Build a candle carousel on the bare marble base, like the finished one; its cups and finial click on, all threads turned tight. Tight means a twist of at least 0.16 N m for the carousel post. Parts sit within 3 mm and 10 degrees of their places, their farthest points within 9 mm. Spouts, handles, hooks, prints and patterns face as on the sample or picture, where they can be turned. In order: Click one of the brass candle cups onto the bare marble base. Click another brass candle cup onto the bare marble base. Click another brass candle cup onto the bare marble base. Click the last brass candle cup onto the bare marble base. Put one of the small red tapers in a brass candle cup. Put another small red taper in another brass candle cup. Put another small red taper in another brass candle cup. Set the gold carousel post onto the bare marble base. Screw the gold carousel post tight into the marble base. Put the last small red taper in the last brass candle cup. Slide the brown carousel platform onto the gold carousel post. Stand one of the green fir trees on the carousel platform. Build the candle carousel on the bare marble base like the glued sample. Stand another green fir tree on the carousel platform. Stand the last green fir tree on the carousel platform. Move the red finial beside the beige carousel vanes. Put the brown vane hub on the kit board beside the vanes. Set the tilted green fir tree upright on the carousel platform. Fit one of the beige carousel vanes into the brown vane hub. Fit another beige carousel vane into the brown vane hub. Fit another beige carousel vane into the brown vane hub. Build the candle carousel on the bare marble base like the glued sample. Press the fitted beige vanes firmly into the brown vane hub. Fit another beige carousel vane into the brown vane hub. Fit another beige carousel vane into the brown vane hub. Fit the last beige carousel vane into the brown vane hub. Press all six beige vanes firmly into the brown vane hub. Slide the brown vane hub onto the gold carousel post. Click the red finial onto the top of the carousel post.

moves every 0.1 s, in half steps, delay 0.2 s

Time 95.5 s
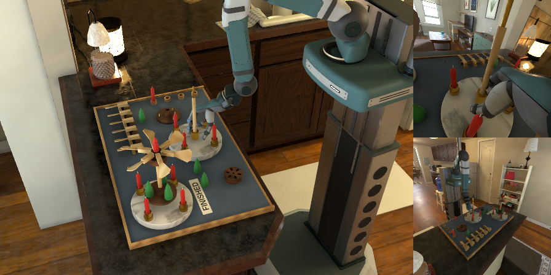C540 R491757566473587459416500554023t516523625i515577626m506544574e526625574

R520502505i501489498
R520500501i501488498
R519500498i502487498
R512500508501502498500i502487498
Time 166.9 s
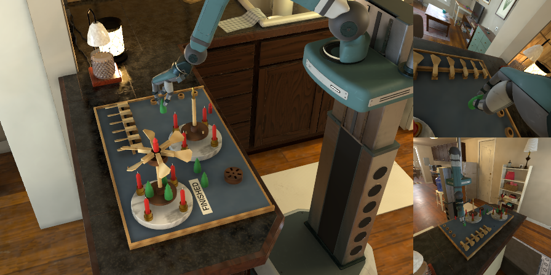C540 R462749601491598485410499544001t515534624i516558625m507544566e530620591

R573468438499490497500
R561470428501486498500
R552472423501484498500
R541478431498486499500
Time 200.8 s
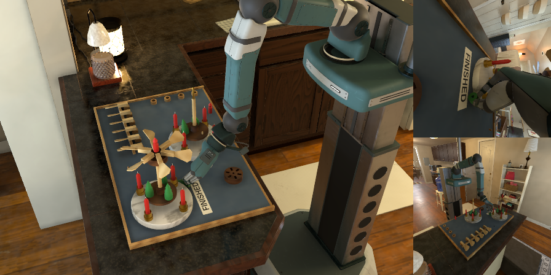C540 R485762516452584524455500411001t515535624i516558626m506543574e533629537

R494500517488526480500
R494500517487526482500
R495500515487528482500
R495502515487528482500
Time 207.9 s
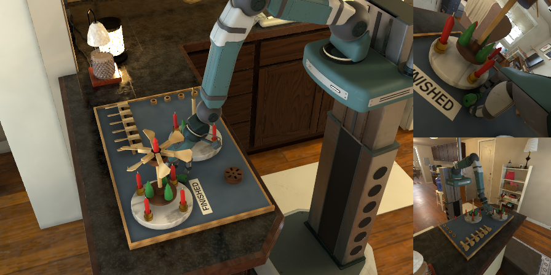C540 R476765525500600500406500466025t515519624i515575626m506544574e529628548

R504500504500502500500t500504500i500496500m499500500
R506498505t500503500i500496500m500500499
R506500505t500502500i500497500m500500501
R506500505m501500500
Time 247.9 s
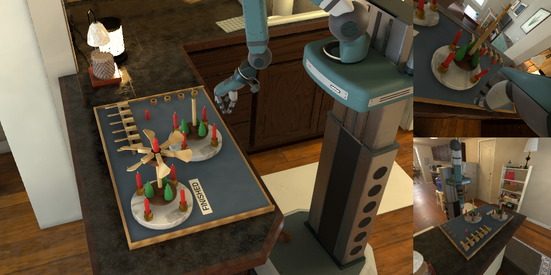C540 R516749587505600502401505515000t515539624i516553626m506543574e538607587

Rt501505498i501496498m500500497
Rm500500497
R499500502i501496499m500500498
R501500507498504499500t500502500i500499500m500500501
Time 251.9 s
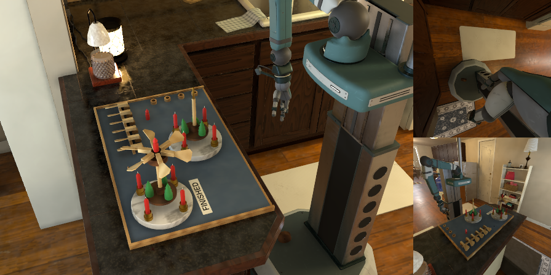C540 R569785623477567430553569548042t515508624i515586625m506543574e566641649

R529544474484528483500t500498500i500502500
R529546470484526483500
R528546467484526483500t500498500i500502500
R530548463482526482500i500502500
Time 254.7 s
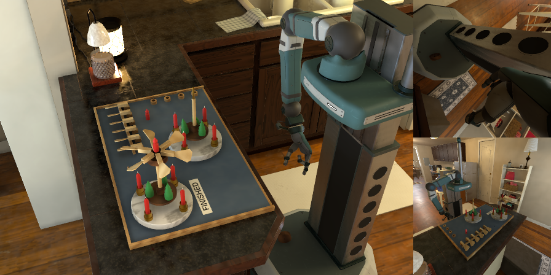C540 R587832600460553425587548487049t515503624i515591626m506543574e579700653

R500538500e498538499
R500538500e498538499
R500536500e498536499
R500534500e499534502
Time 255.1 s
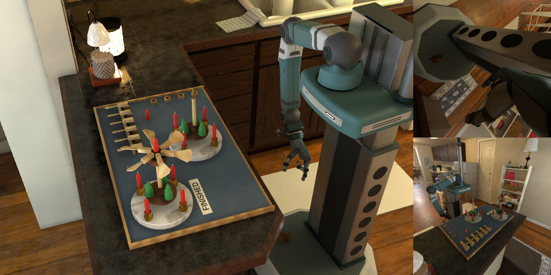C540 R587841600460553425587548487049t515503624i515591626m506543574e580708653

R500538500e499538502
R500544500e498542499
R500538500e498538499
R500536500e498536499
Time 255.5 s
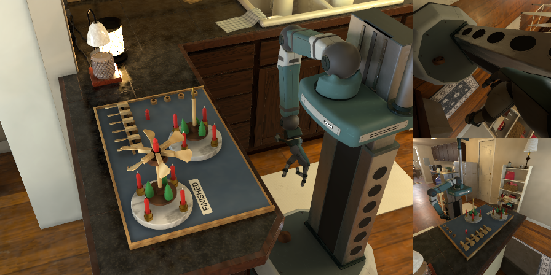C540 R587849600460553425587548487049t515503624i515591626m506543574e579716653

R500538500e500538500
R500540500e500540500
R500540500e500540500
R500540500e498538499
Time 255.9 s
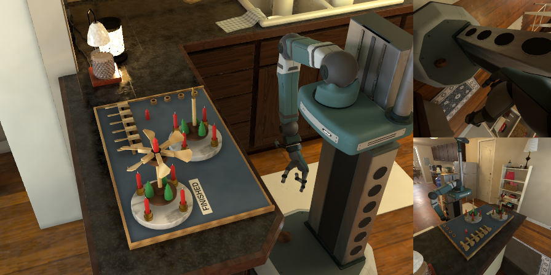C540 R587857600460553425587548487049t515503624i515591626m506543574e579725653

R500536500e497536501
R500540500e497540501
R500544500e500544500
R500544500e500542500
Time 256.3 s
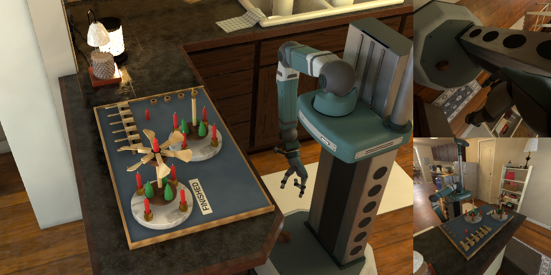C540 R587866600460553425587548487049t515503624i515591626m506543574e579733653

R500540500e500540500
R500538500e498538499
R500534500e497534501
R500542500e498542499
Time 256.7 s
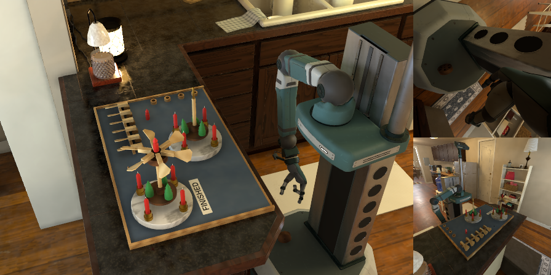C540 R587875600460553425587548487049t515503624i515591626m506543574e580742653

R500542500e498542499
R500538500e500538500
R500538500e500538500
R500538500e500538500
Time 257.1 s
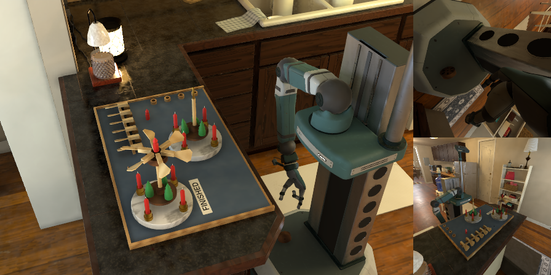C540 R587883600460553425587548487049t515503624i515591626m506543574e579751653

R500538500e498538499
R500536500e497536501
R500542500e498542499
R500540500e500540500
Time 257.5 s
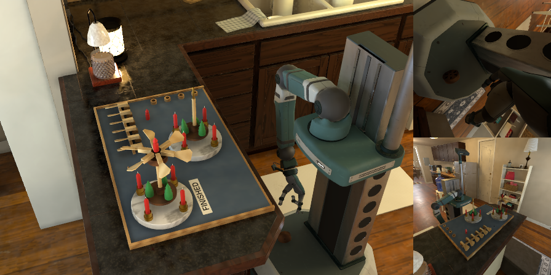C540 R587891600460553425587548487049t515503624i515591626m506543574e580759653

R500538500e500538500
R500538500e500538500
R500540500e498540499
R500538500e498538499
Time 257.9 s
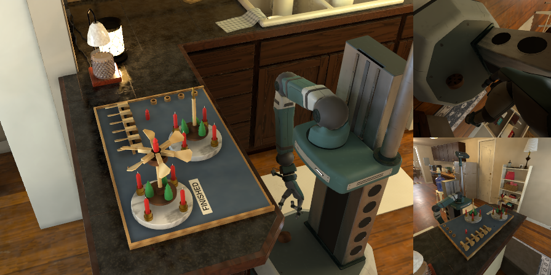C540 R587900600460553425587548487049t515503624i515591626m506543574e579767653

R500536500e497534501
R500532500e498532504
R500526500e498528504
R500520500e499520502
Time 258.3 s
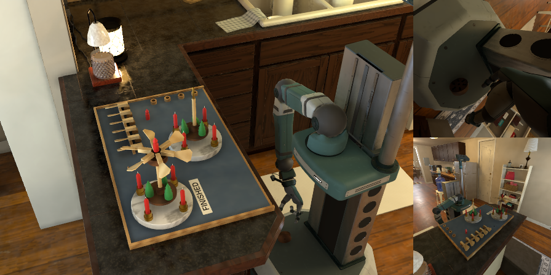C540 R587908600460553425587548487049t515503624i515591626m506543574e579776653

R499514502
R500508500
hold
hold
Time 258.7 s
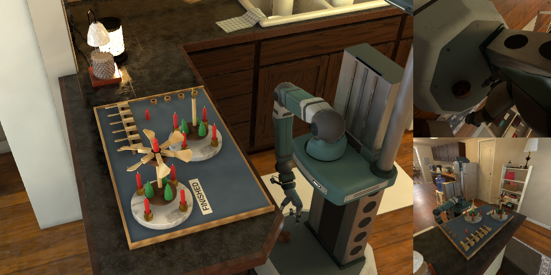C540 R587911600460553425587548487049t515503624i515591626m506543574e579780653

R499504502
R499508502
R501514503499502497500
R502528505498506495500
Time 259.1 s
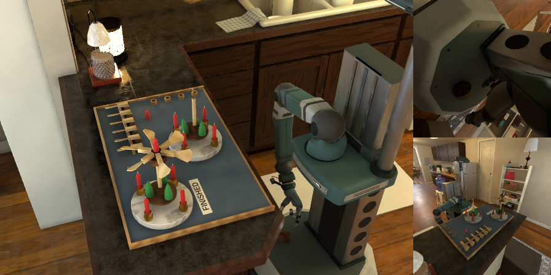C540 R587912600460553425587548487049t515503624i515591626m506543574e579781653

R501542507497508492500
R498550504497506492500
R497548496496500494500
R495538488497494496500
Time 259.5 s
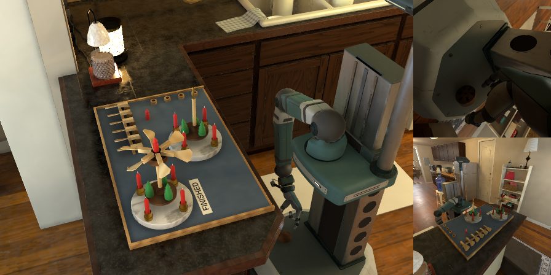C540 R587919601459553426588544483049t515503624i515591626m506543574e581786652

R493526483501490498500
R494516486501490498500
R496508489500494500500
hold
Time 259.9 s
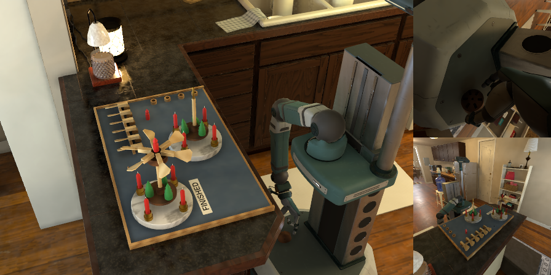C540 R586926598464553423590541486049t515503624i515591626m506543574e578795647

hold
hold
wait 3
R499502497500498500500
R496504494500494500500
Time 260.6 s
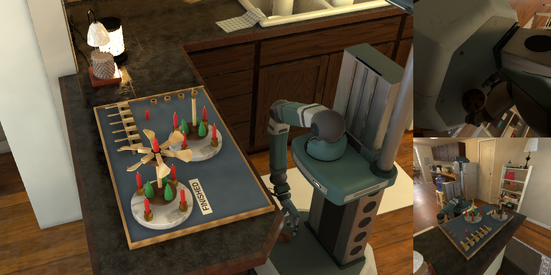C540 R585927597466553422590541488049t515503624i515591626m506543574e576796646

R495508488500490500500
R494510486499488502500
R495510484499488502500
R494510486500488500500
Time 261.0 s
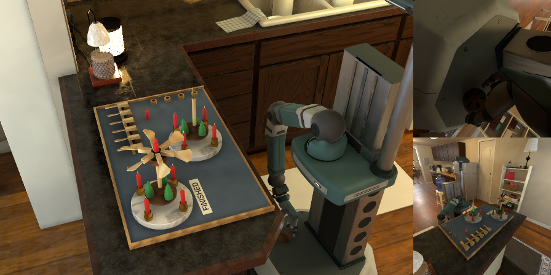C540 R585928595470553421591541493049t515503624i515591626m506543574e573797644

R496506489500490500500
R498504495
R499502497500498500500
hold
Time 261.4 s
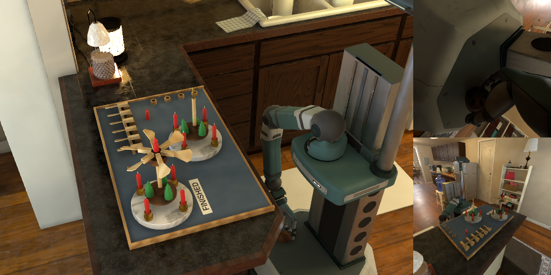C540 R584929593476552418591542500049t515503624i515591626m506543574e568799640

hold
Rt500504500i500496500
hold
Rt500504500i500496500
Rt500504500i500496500
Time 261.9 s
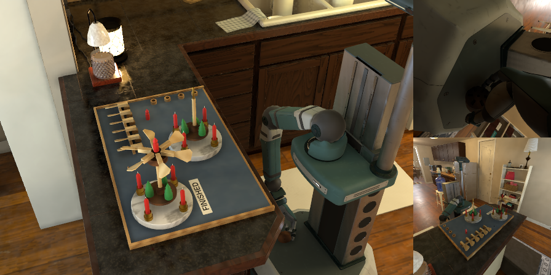C540 R584930593476552418591542500047t515505624i515589626m506543574e568799640

Rt500504500i500496500
Rt500504500i500496500
Rt500504500i500495500
Rt500504500i500495500
Rt500499500i500499500
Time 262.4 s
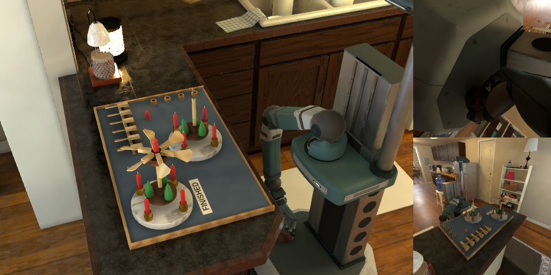C540 R584930593476552418591542500039t515510624i515584626m506543574e568799640

Rt501508499i501492499m500500499
Rt501518498i502483498m500500497
Rt501524496i502477496
Rm500500497
Rt501525496i502475495m500500497
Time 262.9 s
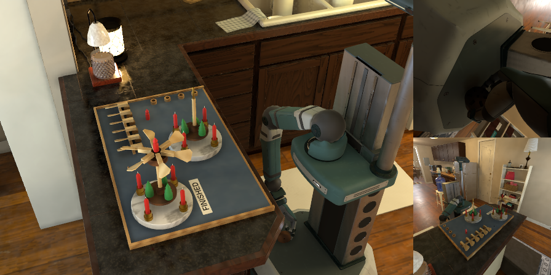C540 R584930593476552418591542500035t516512624i516581625m506543573e568799640

Rm500500497
Rm500500497
Rm500500497
hold
Rm500500497
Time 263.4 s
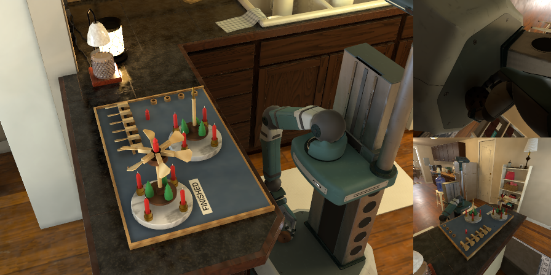C540 R584930593476552418591542500034t515512624i515580625m506544568e568799640

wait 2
R500496500m500501498
R500492500
R500484500
R500480500
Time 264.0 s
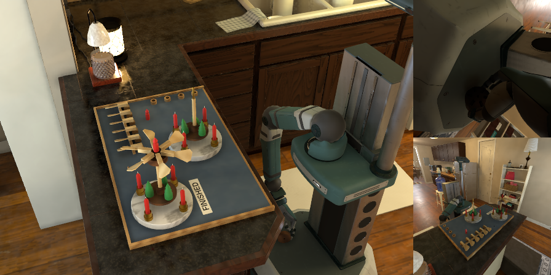C540 R584929593476552418591542500034t515512624i515580625m506544564e567799640

R500478500
R500480500
R500484500
R500490500
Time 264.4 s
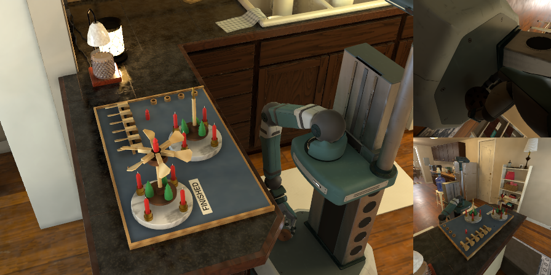C540 R584926592476552418591542500035t515512624i515580625m506545563e567795642

R500496500
hold
hold
hold
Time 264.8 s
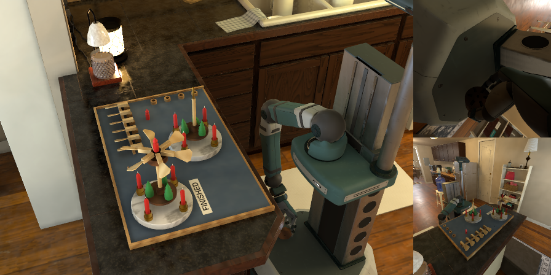C540 R584923593476552418591542500035t515512624i515580625m506545563e566793643

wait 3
R500498500
R500494500
R500488500e499486502
R500480500e500480500
R500474500e500472500
R500468500e500468500
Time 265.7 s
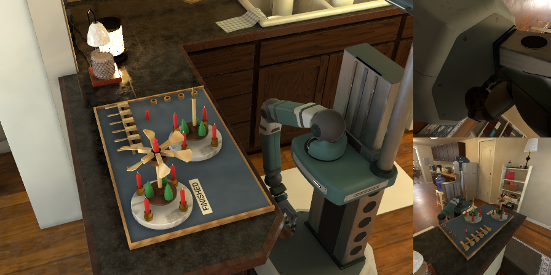C540 R584922593476552418591542500035t515512624i515580625m506545563e566792643

R500462500e500462500
R500456500e499456502
R500450500e498450504
R500452500e499452502
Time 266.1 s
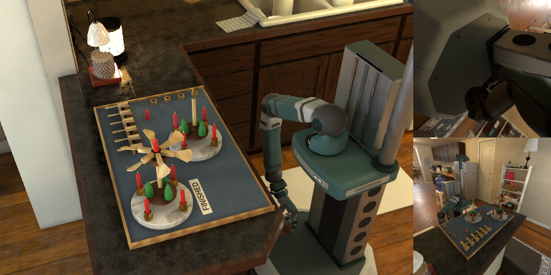C540 R584915593476552418591542500035t515512624i515580625m506545563e566785643

R500454500e500454500
R500454500e500454500
R500456500e500456500
R500460500e500460500
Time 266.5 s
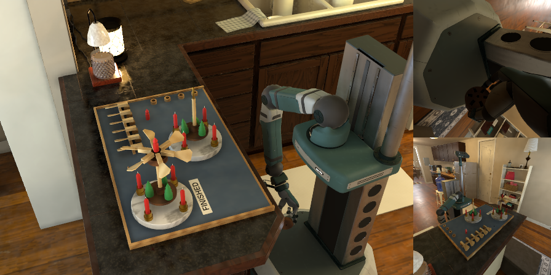C540 R584905593476552418591542500035t515512624i515580625m506545563e566775643

R500462500e500462500
R500460500e500460500
R500458500e500456500
R500458500e500458500
